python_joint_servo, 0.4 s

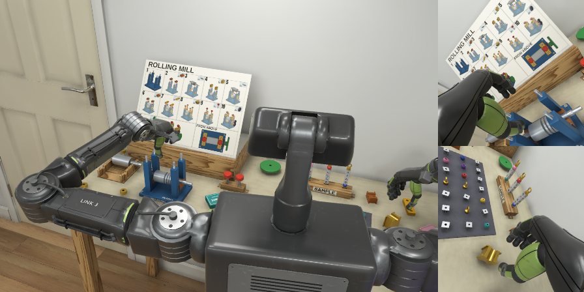R joints 88 80 -84 101 103 -59 -22, 465 -362 100, 0 -1 -100, 76 65 0, 39, tips 14 20 125, 21 75 126, 4 75 125, -12 75 122, -27 77 109. L joints 105 85 -92 115 70 -51 25, 500 377 189, 33 4 -94, -93 19 -31, 50, tips 15 -14 124, 24 -79 125, 6 -79 126, -10 -40 66, -21 -39 60. Torso joints 367. Base. Camera -523 53 821, 85 12 -51, 15 -99 2
right.servo_j([1.534, 1.397, -1.459, 1.771, 1.801, -1.038, -0.384])
right.gripper.move(0.039)
right.move_thumb(0.014, 0.020, 0.125)
right.move_index(0.021, 0.075, 0.126)
right.move_middle(0.004, 0.075, 0.125)
right.move_ring(-0.012, 0.075, 0.122)
right.move_little(-0.027, 0.077, 0.109)
left.servo_j([1.831, 1.491, -1.614, 2.016, 1.222, -0.888, 0.443])
left.gripper.move(0.050)
left.move_thumb(0.015, -0.014, 0.124)
left.move_index(0.024, -0.079, 0.125)
left.move_middle(0.006, -0.079, 0.126)
left.move_ring(-0.010, -0.040, 0.066)
left.move_little(-0.021, -0.039, 0.060)
torso.move(0.367)
base.move(0.000, 0.000, 0.000)

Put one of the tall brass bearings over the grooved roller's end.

right.servo_j([1.505, 1.400, -1.470, 1.775, 1.792, -1.001, -0.393])
right.gripper.move(0.040)
right.move_thumb(0.015, 0.020, 0.125)
